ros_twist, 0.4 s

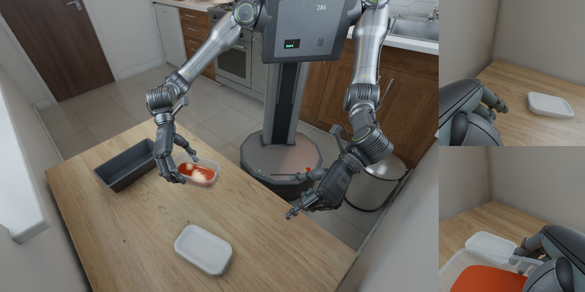R 713 -466 134, 18 52 -84, 94 -34 0, 75, tips 18 11 148, 25 108 151, 5 101 150, -15 102 145, -32 100 132. L 810 -149 121, -19 -71 -68, -97 26 0, 83, tips 18 13 147, 18 -124 148, 8 -52 88, -12 -48 79, -25 -47 71. Camera 1202 -302 680, -73 -8 -67, -5 100 -7

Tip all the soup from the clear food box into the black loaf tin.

right_twist: {linear: {x: -0.072, y: -0.212, z: -0.004}, angular: {x: 0.01, y: -0.02, z: -0.10}}
right_gripper: {position: 0.061}
right_thumb: {thumb_x: 0.000, thumb_y: 0.000, thumb_z: 0.000}
right_index: {index_x: 0.000, index_y: 0.000, index_z: 0.000}
right_middle: {middle_x: 0.000, middle_y: 0.000, middle_z: 0.000}
right_ring: {ring_x: 0.000, ring_y: 0.000, ring_z: 0.000}
right_little: {little_x: 0.000, little_y: 0.000, little_z: 0.000}
left_twist: {linear: {x: 0.000, y: 0.000, z: 0.000}, angular: {x: 0.00, y: 0.00, z: 0.00}}
left_gripper: {position: 0.082}
left_thumb: {thumb_x: 0.000, thumb_y: 0.000, thumb_z: 0.000}
left_index: {index_x: 0.000, index_y: 0.000, index_z: 0.000}
left_middle: {middle_x: 0.000, middle_y: 0.000, middle_z: 0.000}
left_ring: {ring_x: 0.000, ring_y: 0.000, ring_z: 0.000}
left_little: {little_x: 0.000, little_y: 0.000, little_z: 0.000}
